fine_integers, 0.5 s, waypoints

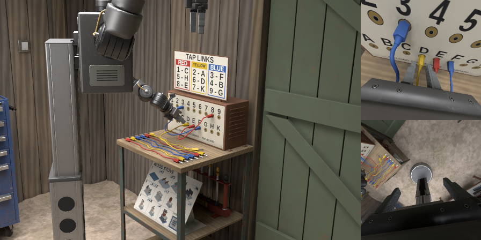R 380 -77 1444, 0 0 -100, 0 -100 0, 110. L 473 597 913, 67 36 -65, 47 -88 0, 26. Base. Camera 1 -1576 1510, 20 94 -26, 98 -21 2
37993,-7671,144357,31414,3,-29,11000,47313,59691,91349,-25997,-6540,-12023,2631,0,0,0

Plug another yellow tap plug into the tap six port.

37854,-7768,144398,31420,3,-9,11000,40066,55156,98454,-26046,-6468,-12037,2631,9,0,-4
